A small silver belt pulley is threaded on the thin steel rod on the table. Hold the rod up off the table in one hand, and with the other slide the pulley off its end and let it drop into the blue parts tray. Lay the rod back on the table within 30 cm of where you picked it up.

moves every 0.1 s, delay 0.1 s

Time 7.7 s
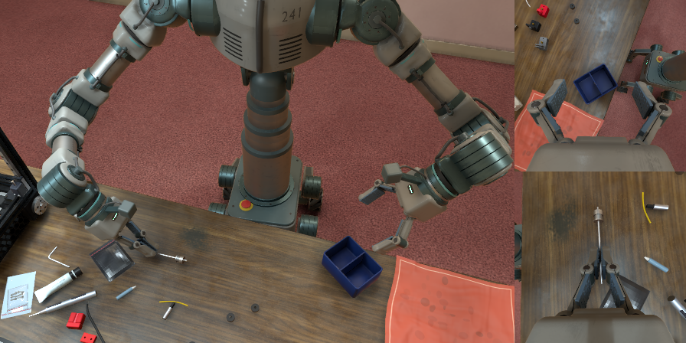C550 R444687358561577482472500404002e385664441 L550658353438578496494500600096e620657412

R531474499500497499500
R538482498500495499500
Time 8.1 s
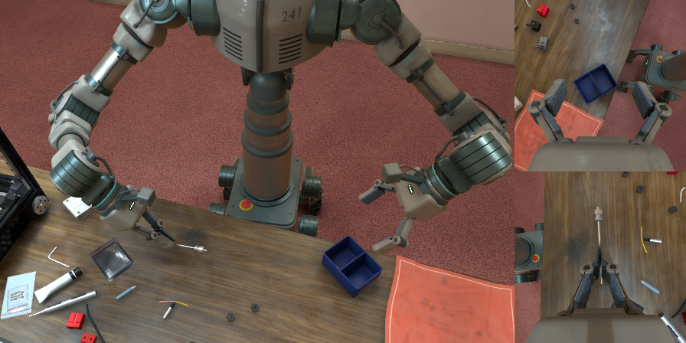C550 R458678357562577486478500402002e391664431 L550658353438578496494500600096e620657412

R549498497500493499500e531508474
R549499497500493499500e531505475 L498502502
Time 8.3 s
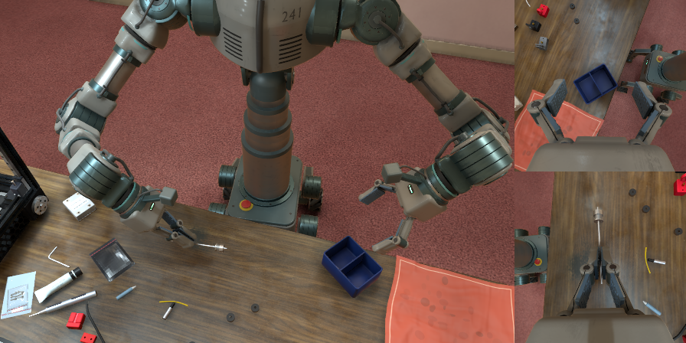C550 R469677356563577489483501401002e398666425 L550658353438578496494500600096e620657411

R549499498499493499500e532503476 L495507503
R549499498499493499500 L492512503
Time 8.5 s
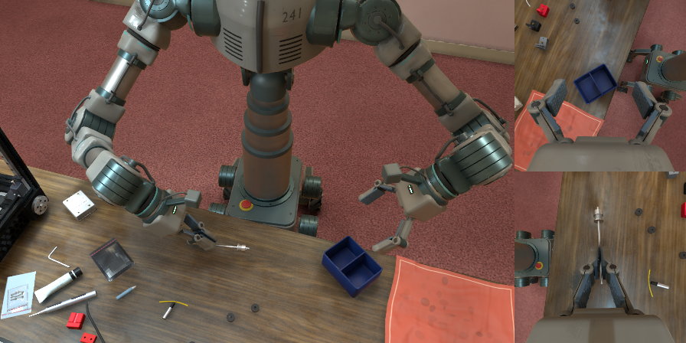C550 R480678355564577493488501401002e405666420 L549659353438578496493500600096e620658412

R548499497500493499500 L491514503
R549498497500493499500 L490516503500499500500
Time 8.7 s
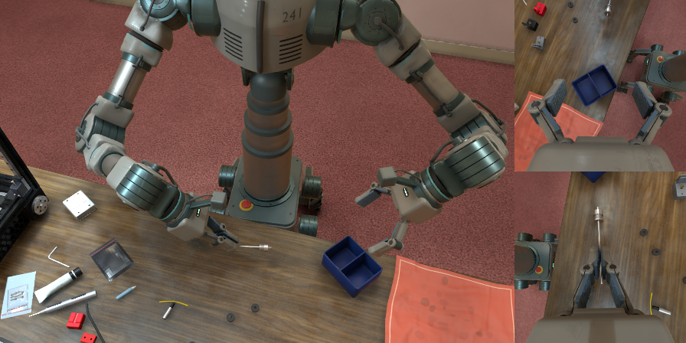C550 R491678355564576497494500400002e412666415 L547662353438578496494500600096e619660413

R549498498499494499500 L490516504
R546499498499494499500 L490515504e492511503
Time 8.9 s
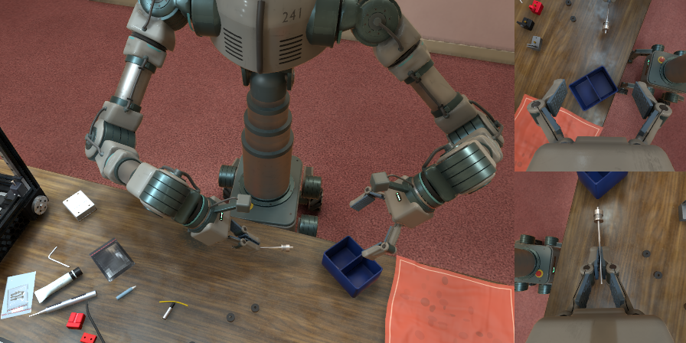C550 R502678354565576500500501400002e419665410 L545666354438578496493500600096e619662414

R540499498500494499500 L490515504
R529498499500496499500 L491513503
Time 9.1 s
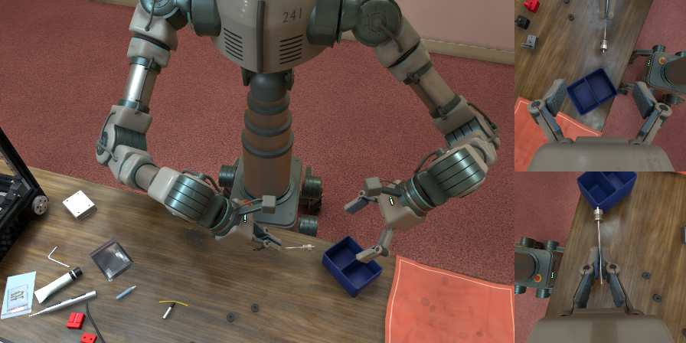C550 R512678353565576503505501400002e427664407 L543670354438578496493500600096e617664415

R517498500499498499500 L493509502500499499500
R507498501 L496503502
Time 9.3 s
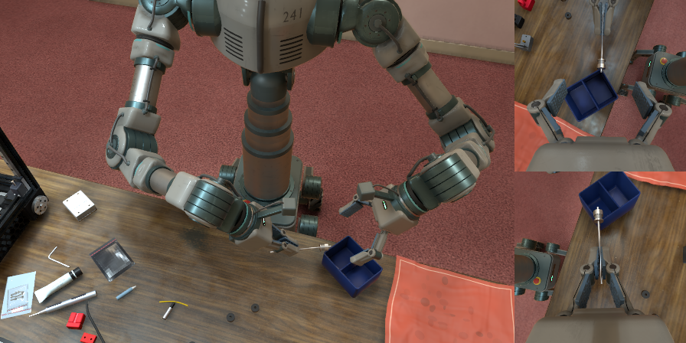C550 R518678353565576505507501400002e430663405 L542673355438578496493500600096e617665416

hold
L499498501
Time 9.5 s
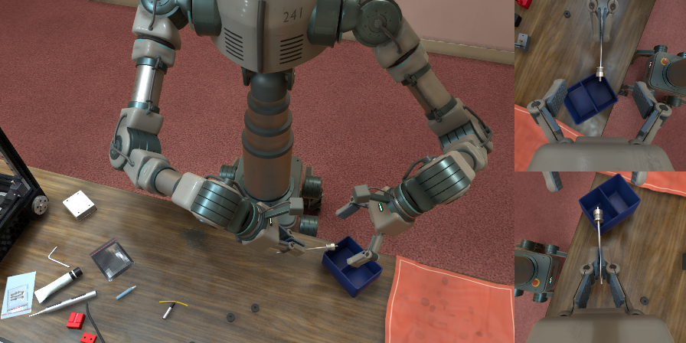C550 R519678353565576505508500400002e430663405 L541673355438578495492500600096e617665416

hold
hold
hold
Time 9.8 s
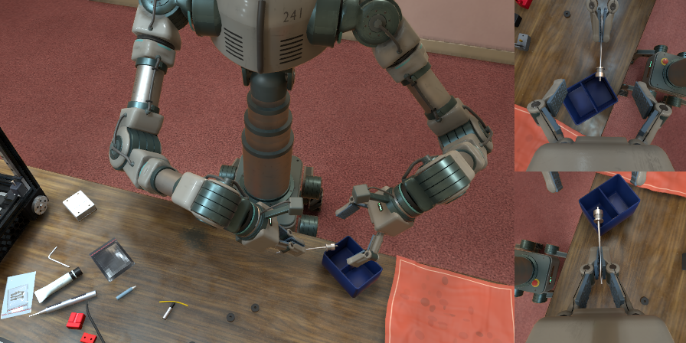C550 R519678353565576505508500400002e430663405 L541673355438579495492500600096e616665416

hold
R498499501
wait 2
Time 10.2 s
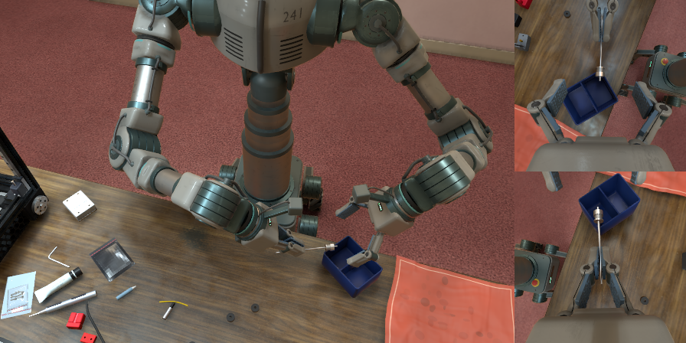C550 R519678353565576505508500400002e430663405 L541673355438579495492500600096e616665416

R500498501
hold
L498500501500500500460
L495503501500500500460
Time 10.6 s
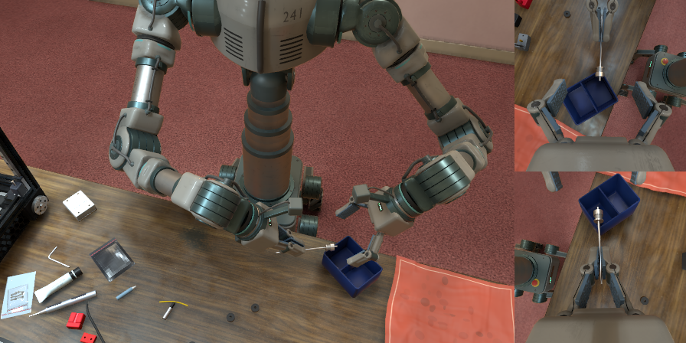C550 R519678353565576505508500400002e430663405 L541673355438578495492500600094e616665416

L491507501500500500460
L489510500500500500460
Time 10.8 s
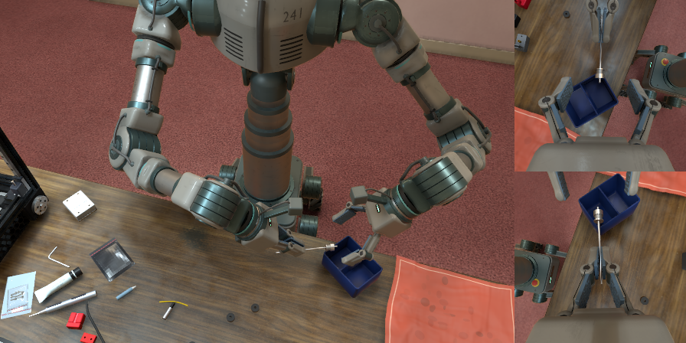C550 R519678353565576505508500400002e430663405 L539675355438578495492500600063e615666415

L489510500500500500472
L490508500
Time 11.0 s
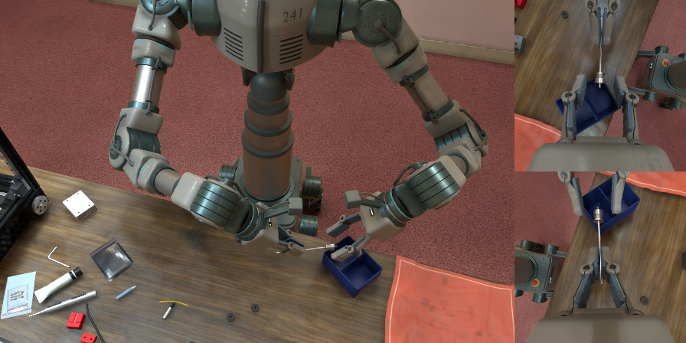C550 R519678353565576505508500400002e430663405 L537678354438578496492499600035e614668415

L493504500
hold
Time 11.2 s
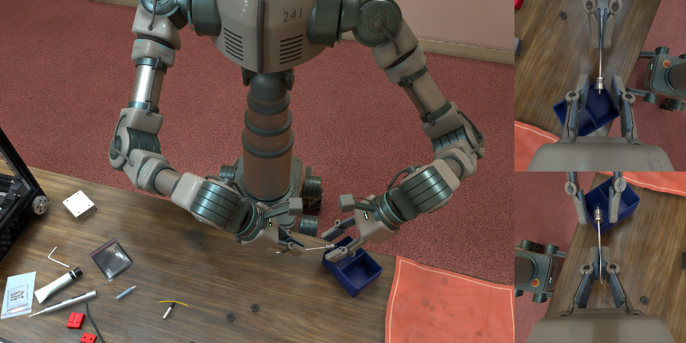C550 R519678353565576505508500400002e430663405 L535679354438578496492499600035e613669415

hold
hold
L499499502499500500475
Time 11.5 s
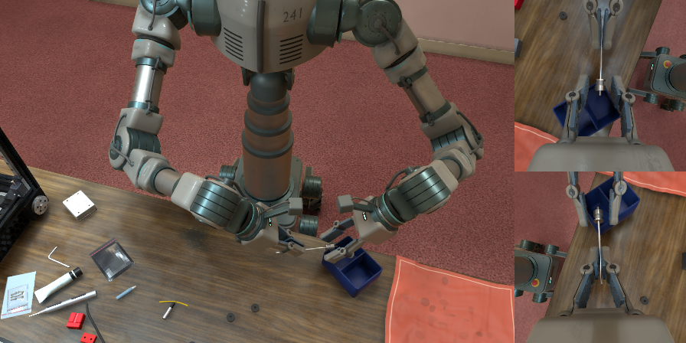C550 R519678353565576505508500400002e430663405 L535679354438578495492500600035e613669415

hold
L500498501
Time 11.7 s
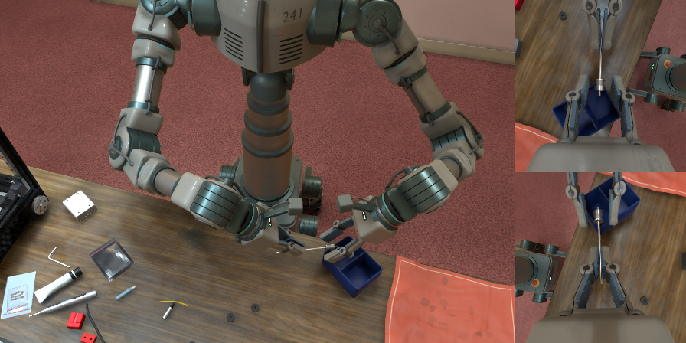C550 R519678353565576505508500400002e430663405 L535680354438578495492500600026e613669415

hold
hold
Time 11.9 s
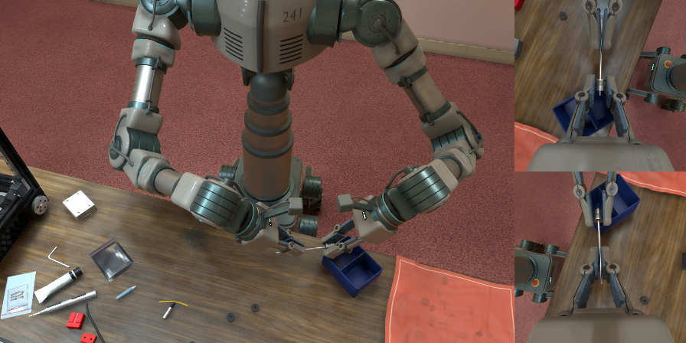C550 R519678353565576505508500400002e430663405 L535679354438578495492500600015e613669415

hold
L501498501
L504498501500500500490
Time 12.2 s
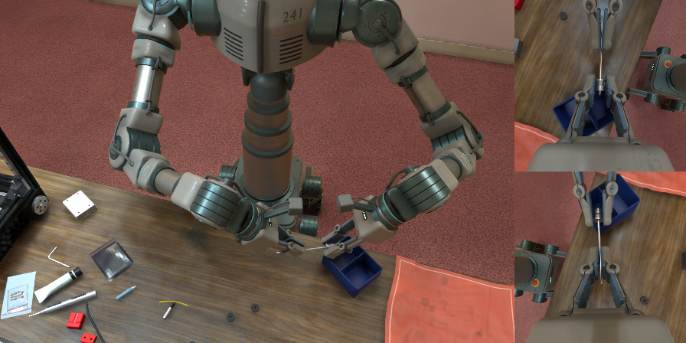C550 R519678353565576505508500400002e430663405 L536679354438578495492500600015e613668415

L508498502
L511497502
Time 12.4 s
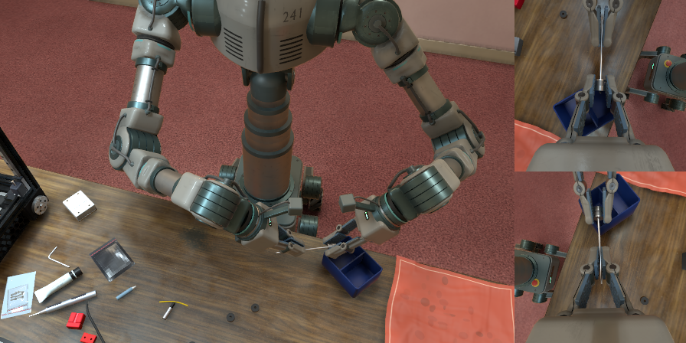C550 R519678353565576505508500400002e430663405 L537679354438578495492500600015e614668416

L512497502
L512497502
